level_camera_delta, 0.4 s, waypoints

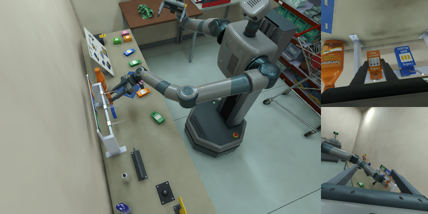R 53 618 1106, -25 7 -97, -95 -22 23, 128. L -324 948 756, -81 51 -30, 35 0 -94, 49. Base. Camera 1093, 0 81 58, 100 0 0

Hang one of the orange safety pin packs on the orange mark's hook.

R500500500500500500500 L500501500500500500526 B500500500
